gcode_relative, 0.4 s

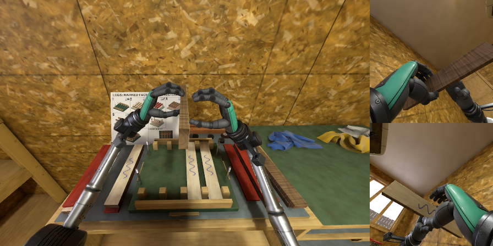R 440 -30 725, -2 100 10, 0 -10 100, 55, tips 15 12 124, 21 81 125, 4 82 125, -13 82 122, -27 84 110. L 489 15 727, 0 -100 0, 0 0 -100, 42, tips 13 -19 124, 20 -75 125, 3 -76 125, -12 -76 122, -28 -72 109. Base. Head 0 26. Camera 134 0 871, 85 0 -52, 0 -100 0

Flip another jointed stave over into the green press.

T1 G91 G1 X-0.7 Y19.3 Z2.3 A0.1 B0.2 C-0.2 S54.7
T2 G91 G1 X0.3 Y0.1 Z0.0 A0.0 B0.0 C0.0 S26.7
